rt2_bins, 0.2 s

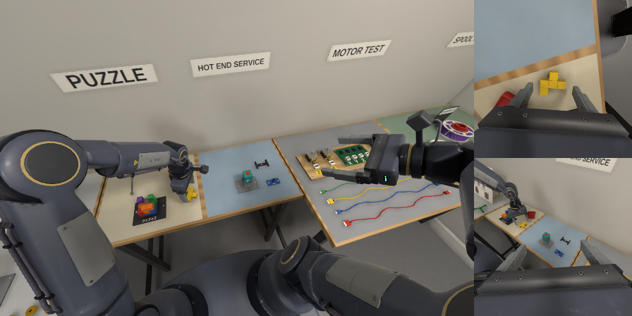R 259 -342 345, 71 47 -52, 61 -79 12, 110. L 447 73 50, -1 0 -100, -92 38 1, 80. Base. Camera 47 -22 671, 63 -18 -76, -27 -96 0

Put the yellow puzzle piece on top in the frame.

0 128 128 128 128 128 128 0 128 128 126 128 128 128 70 128 128 128
